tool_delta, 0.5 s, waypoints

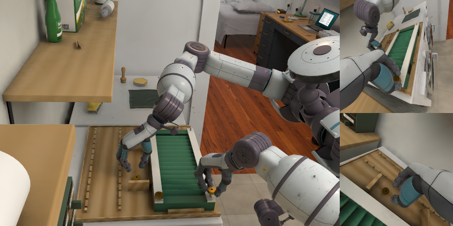R -73 765 989, 0 100 0, -97 0 -24, 28, tips 21 34 153, 34 82 155, 9 82 155. L 190 728 842, 0 100 0, 72 0 -69, 19, tips 21 -36 154, 34 -75 154, 9 -77 154. Base. Camera 825, 3 48 88, 100 -7 0

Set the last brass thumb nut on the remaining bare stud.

R519499500500501464511t500494500i500506500m500506500 L500500500500500500485t501490498i499505498m500503499 B500500500
